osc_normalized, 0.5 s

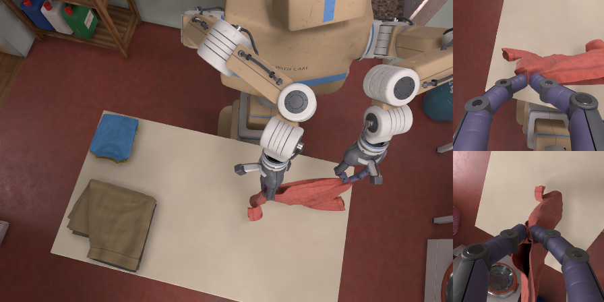R 477 -66 470, 28 -1 -96, -94 -18 -28, 0, tips 0 -8 148, 0 7 149. L 434 155 470, 32 3 -95, 12 -99 0, 0, tips 0 9 146, 0 -8 147. Base. Camera 607 -162 1263, -27 -1 -96, -6 100 0

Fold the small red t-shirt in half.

[0.145, 0.197, -0.059, -0.061, -0.226, 0.327, 1.00, 0.000, 0.000, 0.000, 0.000, 0.000, 0.000, -0.159, 0.096, -0.061, -0.005, 0.044, 0.404, 1.00, 0.000, 0.000, 0.000, 0.000, 0.000, 0.000, 0.000, 0.000, 0.000]
